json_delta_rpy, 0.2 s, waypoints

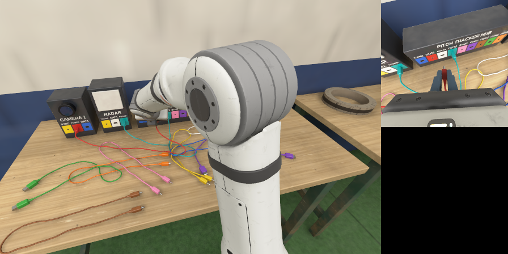R 632 146 101, 68 -12 -73, -17 -98 0, 12. Base. Head -12 38. Camera 8 132 530, 77 -16 -61, -20 -98 0

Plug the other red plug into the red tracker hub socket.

{"arm": {"position": {"x": 24.4, "y": 18.1, "z": -10.3}, "rotation": {"roll": -0.2, "pitch": -0.5, "yaw": 8.0}, "grip": 0.00}, "base": {"forward": -0.1, "left": 0.0, "turn_left": 0.0}, "head": {"pan": 0.1, "tilt": 0.0}}
